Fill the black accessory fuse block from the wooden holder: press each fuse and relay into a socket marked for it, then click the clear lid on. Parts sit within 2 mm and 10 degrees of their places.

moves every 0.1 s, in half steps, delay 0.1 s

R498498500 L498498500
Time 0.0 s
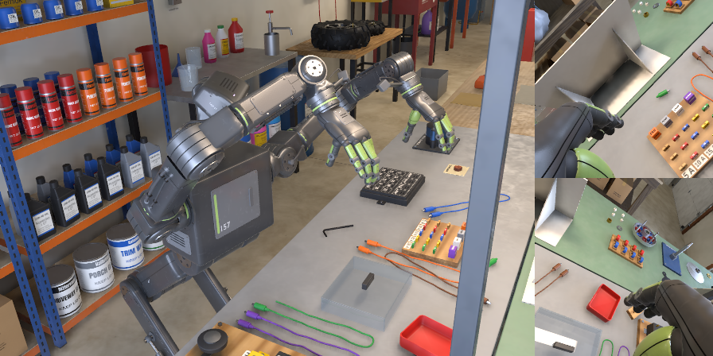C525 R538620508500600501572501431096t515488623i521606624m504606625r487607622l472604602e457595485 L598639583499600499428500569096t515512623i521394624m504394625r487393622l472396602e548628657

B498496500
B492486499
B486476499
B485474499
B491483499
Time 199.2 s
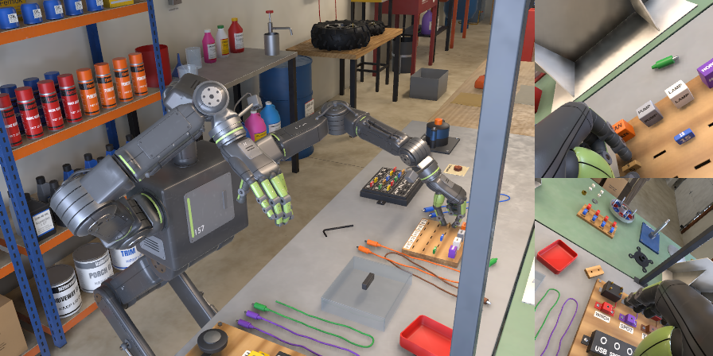C525 R491620471499600501576501435096t515488623i521606624m504606625r487607622l472604602e410605455 L613693567503600497412504547002t515466624i516441625m506456574r490459566l479461560e544637640

Lt500497500i500505500
Lt500497500i500505500
Li501505500
Lt501499500i501503499
Lt501494498i501507497m500500498r500500498l500500498
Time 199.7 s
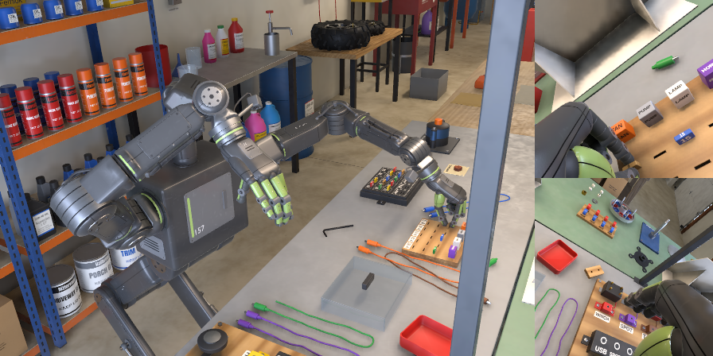C525 R491620471499600501576501435096t515488623i521606624m504606625r487607622l472604602e410605455 L613693567503600497412504547000t515463624i516445626m506456574r490459566l479461560e543636640

Lt501491496i501510495m500500497r500500497l500500497
Lt501489496i501507496m500500497l501500497
Lm500500497r500500497l501499497
Lt501491497m500500497r500500497
Lt501492498i502509497m500500497l500500498
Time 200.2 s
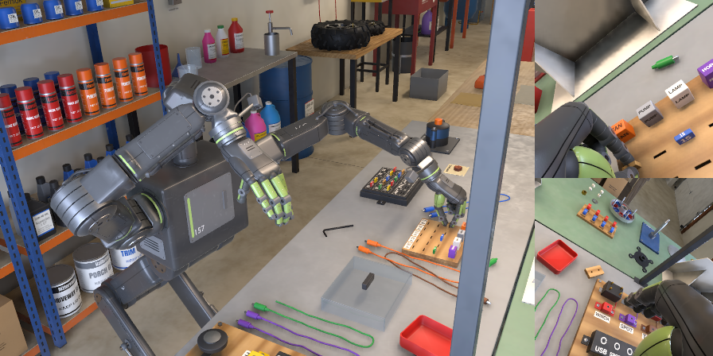C525 R491620471499600501576501435096t515488623i521606624m504606625r487607622l472604602e410605455 L613693567503600497412504547000t515461623i516446625m506456570r490460562l479460556e543637640

Lm500500497r500500497l500500498
hold
L498492500m500500497r500499497l500499498
L498486500
L496470501i501510496m500500497r499499498l500499498
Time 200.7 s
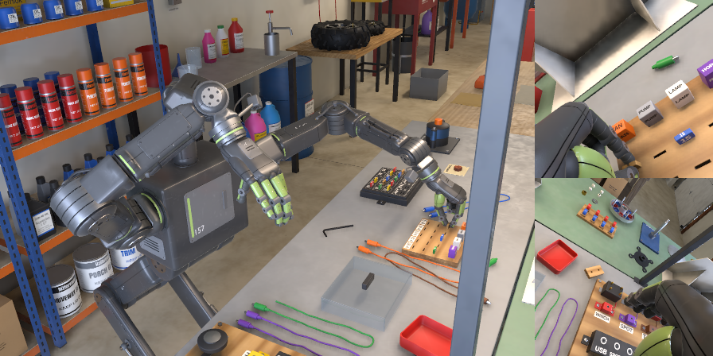C525 R491620471499600501576501435096t515488623i521606624m504606625r487607622l472604602e410605455 L613692567503600497412504547000t515461624i517446626m507456566r491459558l479460553e543636640

L492452506
L483438527
L472436555m500499499r500499499l500499499
L463448577
L458466591
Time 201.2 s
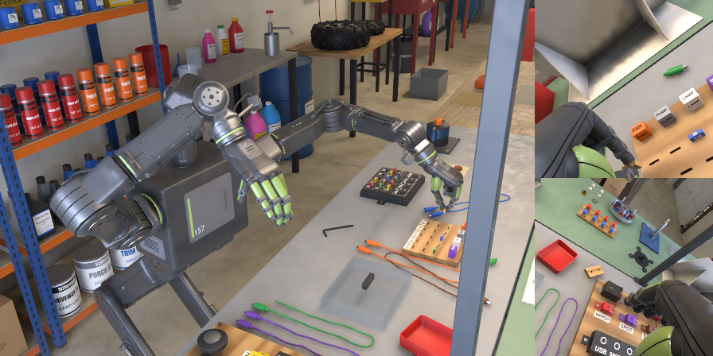C525 R491620470499600501576501435096t515488623i521606624m504606625r487607622l472604602e410605455 L611681573504600497412505547000t515461624i517446625m507456563r490458557l478459551e540637646

L455482594
L452492596502498500500
L452498596
L454500596e456588529
L454500598e453576524
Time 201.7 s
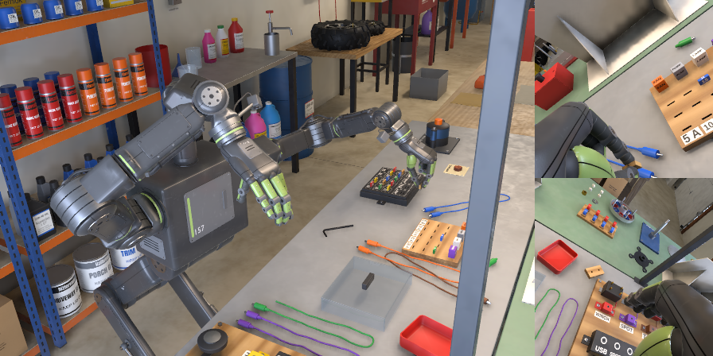C525 R491619471499600501576501435096t515488623i521606624m504606625r487607622l472604602e410605455 L598676601505600497411506546000t515461624i517446625m507455563r490458556l478458551e526664662

L454500598
L454502598
L454502596
L454508596
L455516594
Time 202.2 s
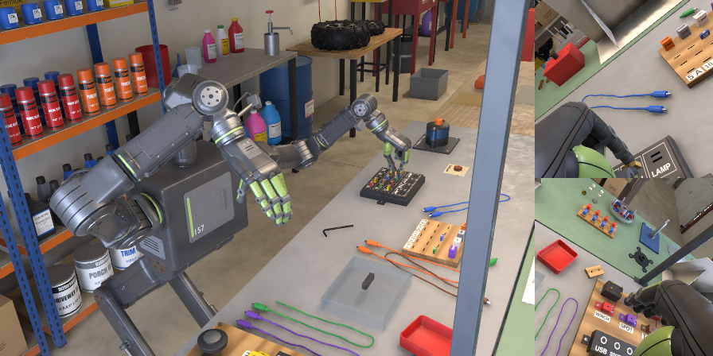C525 R491619471499600501576501435096t515488623i521606624m504606625r487607622l472604602e410606455 L588676624505600497411506546000t515461624i517446625m507455563r490458556l478458551e516679665

L462528579t502492497i501509497r500499500
L474540556e460534503
L486538532
L495528511
L498514500
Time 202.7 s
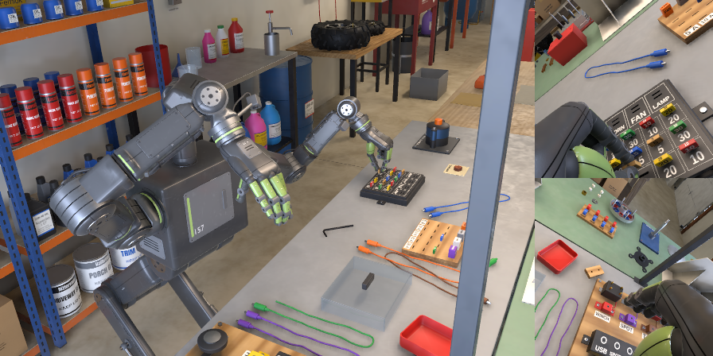C525 R490619471499600501576501435096t515488623i521606624m504606625r487607622l472604602e410606455 L579685643505600497411505546000t515461624i516446625m507455563r490457556l478458551e505691665

L499504498
hold
hold
L500500498
L503502497
L502504499
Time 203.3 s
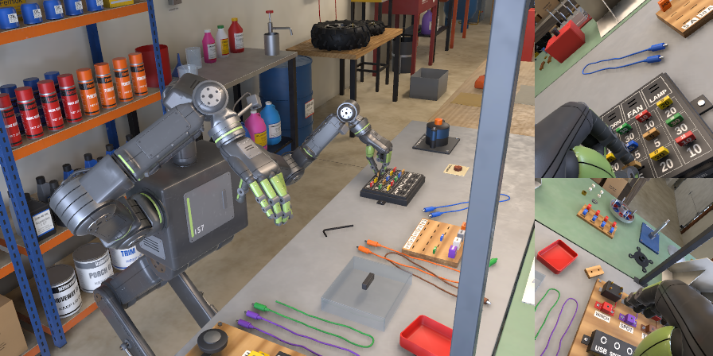C525 R490619471499600501576501435096t515488623i521606624m504606625r487607622l472604602e410606455 L579686643504600498411505546000t515461624i516446625m507455563r490457556l478458551e505691665

L500502498
L499504498
L499506498
L500504500
hold
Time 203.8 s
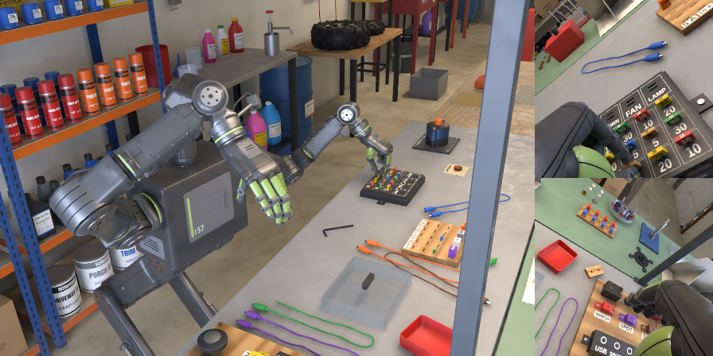C525 R490619471500600501576501435096t515488623i521606624m504606625r487607622l472604602e410606455 L580688643505600498411505546000t515461623i516446625m507455563r490457556l478458551e504692665

hold
hold
L498506500501500502500t502485494i503518492m500500501r500500501l500500501
L496508501503500505500t504474488i506528485
L494510501t504470485i505532481
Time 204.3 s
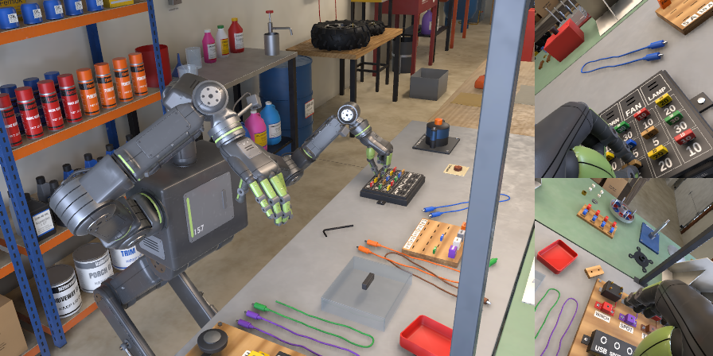C525 R490619471499600501576501435096t515488623i521606624m504606625r487607622l472604602e410605455 L580688643504600498411504546000t516460623i521446626m507455564r490457557l478458551e504692665

L494512501501500504500i503533480r500500499
L495516503501500504500t505471485m500500499
L497520503i507532481
L497522503l500500499
L497524505
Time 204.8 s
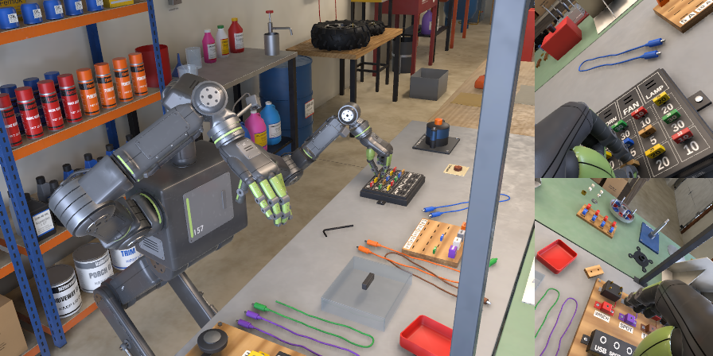C525 R490619471500600501576501435096t515488623i521606624m504606625r487607622l472604602e410605455 L579689643503600498411503546000t515459623i516446625m507455563r490457556l478458551e504692665

hold
hold
L500514502t503478490i505526487
L502506500501500502500t501492497i502509497
L500502498t500501500i500499500
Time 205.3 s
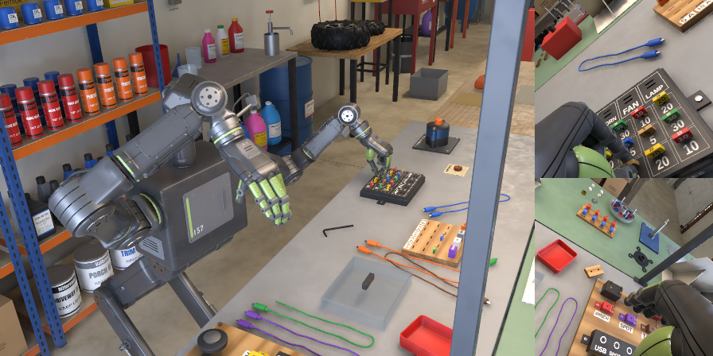C525 R490619471500600501576501435096t515488623i521606624m504606625r487607622l472604602e410605455 L579689643503600499411503546000t514460623i517446625m507455563r490457556l478458551e504692665

L500498500500500500500t500503500i499497500
L500498500t500504500i499496500
L499494498
L499488498t500501500
L499480496t500502501i499498500m500501505r500500503l501502504
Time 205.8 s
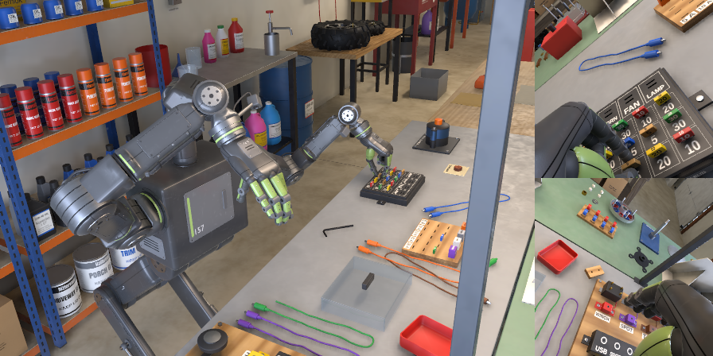C525 R491619471499600501576501435096t515488623i521606624m504606625r487607622l472604602e410605455 L579688643503600499411503546001t514464623i516441626m507455563r490457556l478458551e505691665

L501464488t501502501m500501504r500501504l500501503
L502450476t501503501i500499500m500501508r500502507l501502506
L507450446r500501504l500501503
L512458416m500499504r499499503l500500503
L516472401m500500502r500500502l500500502
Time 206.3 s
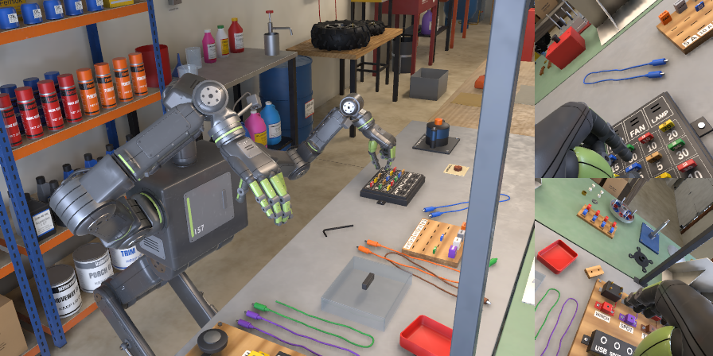C525 R490619471499600501576501435096t515488623i521606624m504606625r487607622l472604602e410606455 L581678632503600499411503546004t515467624i516440626m507456571r490459563l478460557e512684665

L516484397500500498500m499500502r500500502
L514492397e529454501
L514496397m500500502r500501501l501500501
L514498397r500501501l501500501
L514498397r500501501
